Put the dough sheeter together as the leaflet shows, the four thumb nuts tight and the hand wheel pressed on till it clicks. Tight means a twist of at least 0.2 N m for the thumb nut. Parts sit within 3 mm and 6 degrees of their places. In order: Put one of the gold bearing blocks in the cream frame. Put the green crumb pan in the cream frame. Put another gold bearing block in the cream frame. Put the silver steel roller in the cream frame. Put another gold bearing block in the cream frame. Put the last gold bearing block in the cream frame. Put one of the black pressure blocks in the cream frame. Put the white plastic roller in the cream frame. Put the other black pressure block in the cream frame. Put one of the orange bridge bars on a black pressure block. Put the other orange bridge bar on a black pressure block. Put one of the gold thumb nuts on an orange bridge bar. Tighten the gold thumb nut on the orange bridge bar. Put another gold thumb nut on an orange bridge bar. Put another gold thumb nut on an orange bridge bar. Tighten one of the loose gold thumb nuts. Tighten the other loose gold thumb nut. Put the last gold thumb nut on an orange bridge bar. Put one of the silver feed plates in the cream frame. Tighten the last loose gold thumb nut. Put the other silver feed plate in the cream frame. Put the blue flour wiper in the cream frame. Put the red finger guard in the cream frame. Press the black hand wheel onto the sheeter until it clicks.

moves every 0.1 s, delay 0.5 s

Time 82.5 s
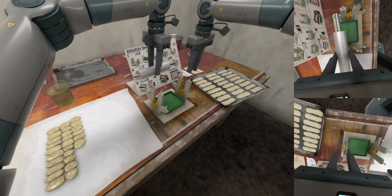C542 R562577391500600501415500447030e610512319 L512573380500600499556500417043e440514335 E500542

R564494483500506499500 L497558500
R552495486500505499500 L498549499
R534497490 L498532498
L498515498
hold
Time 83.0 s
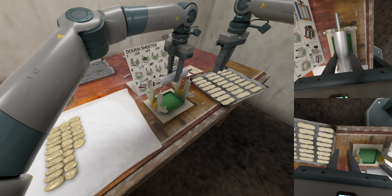C542 R593574384499600501410499456030e628514306 L533585379500600500556500417043e459521336 E500542

hold
R499498498
hold
L500498498
L499505498
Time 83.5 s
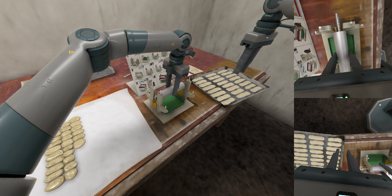C542 R613573379499600501408499462030e637517297 L533605379500600500556500417043e458532339 E500542

L498512498
L497514498
L497512498
L498509499
L499508498
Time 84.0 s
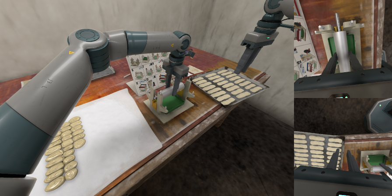C542 R613573379500600500408500462030e637516297 L533605380500600500556500417043e458532339 E500542

L499507499
L499505498e504504500
L499502498e505503500
Le505502500
hold
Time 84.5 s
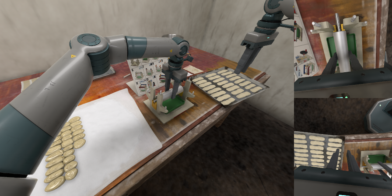C542 R613573379500600500408500462030e637516297 L533611379500600500556500417043e457535340 E500542

hold
L499496499
hold
hold
hold
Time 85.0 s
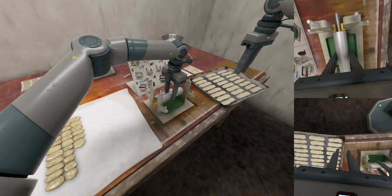C542 R613573379500600501408500462030e637517297 L533614380500600500556500417043e457536340 E500542

hold
hold
L499496498
hold
L499499498500500500515
L499500498500500500510
L499503498
L499504499
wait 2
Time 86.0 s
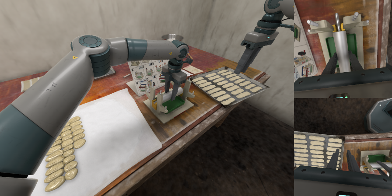C542 R613573379500600500408500462030e637516297 L533614379500600500556500417043e457536340 E500542

hold
L498493499
L498484499
L499466499
L499449499
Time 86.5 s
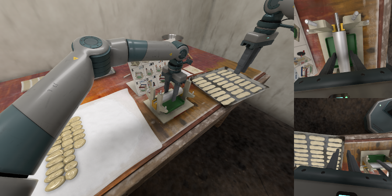C542 R613573379500600500408500462030e637517297 L533614380500600500556500417053e458537340 E500542

L499434499
L499426498
L493429498500498500500
L484437499500494500500
L465455499500484500500
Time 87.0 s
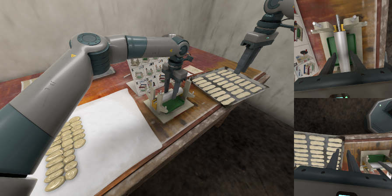C542 R613573379500600500408500462030e637517297 L533609380500600500556500417053e457534340 E500542

L445472500500473500500
L428486500499464500500
L419492500499460500500e429486496
L416494500499458500500e429487492
L416494499499458500500
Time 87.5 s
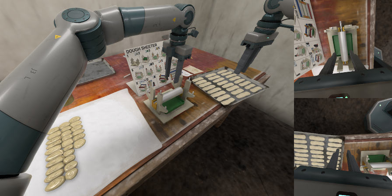C542 R613573379500600500408500462030e637517297 L530581380500600500559500419053e457520336 E500542

L417494499499458500500
L416495499499458500500
L416495499499458500500
L417495499499459501500
L428495499500464501500
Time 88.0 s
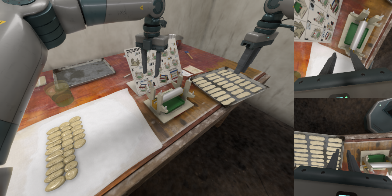C542 R614573379500600500408500462030e637516297 L501576381500600500591500458053e432512335 E500542

L443496499500472501500e466496483
L464497499500482501500
L481498499
L493499499
hold
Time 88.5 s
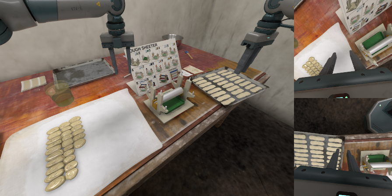C542 R614573379500600500408500462030e638517297 L468574381501600500599499517053e404509327 E500542

L499499499500500500500
hold
B499501501
B497504506
B492509515
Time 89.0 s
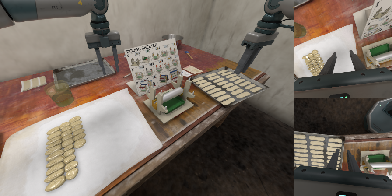C542 R614573379500600500408500462030e638517297 L456573381500600500593500537053e394508322 E500542

B487515526
B481521536
B476527545
B471532553
B467535561
